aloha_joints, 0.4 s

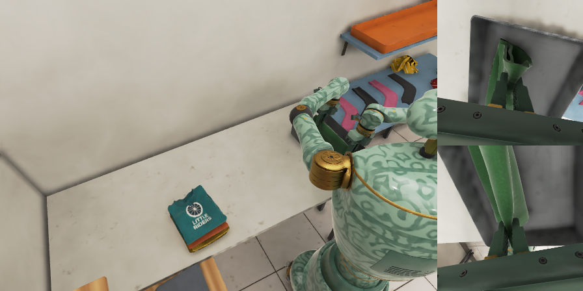R joints 91 12 -94 99 -115 88 30, 395 51 903, -14 21 -97, 48 -84 -26, 9. L joints 87 16 -82 60 120 -129 -59, 578 167 904, -14 22 -97, 51 -82 -26, 11. Torso joints 300. Base. Camera -482 465 1914, 65 14 -75, 13 -99 -6
[1.519, 0.275, -1.432, 1.041, 2.101, -2.247, -1.034, 0.10, 1.580, 0.208, -1.642, 1.723, -2.014, 1.532, 0.525, 0.08, 0.300, 0.000, 0.000, 0.000]

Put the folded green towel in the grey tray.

[1.480, 0.178, -1.412, 0.892, 1.999, -2.182, -1.126, 0.06, 1.546, 0.250, -1.669, 1.705, -2.025, 1.496, 0.480, 0.05, 0.300, 0.000, 0.000, 0.000]
